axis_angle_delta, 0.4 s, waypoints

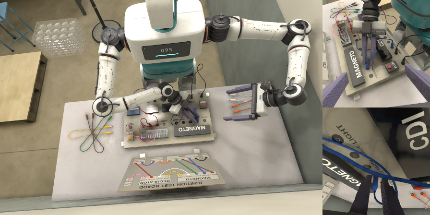R 355 126 56, 39 57 -73, -82 57 1, 21. L 355 265 217, -20 -68 -70, -96 28 0, 125. Base. Camera 653 -1 1017, -37 -6 -93, 6 99 -9

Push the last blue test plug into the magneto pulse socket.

right position: -0.1 -4.4 6.8; rotation: -0.53 0.83 -0.16 5.4
left position: 0.0 0.0 0.0; gripper: 12.5
base: 0.0 0.0 0.0
